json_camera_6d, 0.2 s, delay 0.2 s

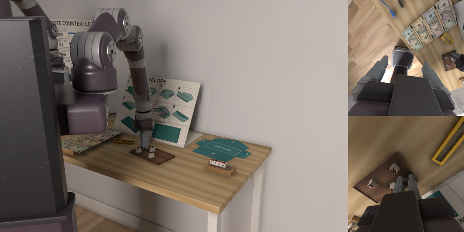R -128 122 1468, 2 94 33, -38 -30 88, 16. L -485 -115 1360, 1 95 32, 99 -6 15, 94. Base. Camera 614, -1 -95 -32
{"right": {"position": [-0.128, 0.122, 1.468], "rotation": [-0.925, 0.138, -0.353, -0.379, -0.298, 0.876], "gripper": 0.016}, "left": {"position": [-0.485, -0.115, 1.360], "rotation": [-0.158, -0.314, 0.936, 0.987, -0.060, 0.147], "gripper": 0.094}, "base": [0.000, 0.000, 0.000]}

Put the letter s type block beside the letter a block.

{"right": {"position": [-0.106, 0.083, 1.439], "rotation": [-0.993, 0.053, -0.108, -0.119, -0.322, 0.939], "gripper": 0.000}, "left": {"position": [-0.485, -0.115, 1.359], "rotation": [-0.158, -0.314, 0.936, 0.987, -0.061, 0.146], "gripper": 0.094}, "base": [0.000, 0.000, 0.000]}
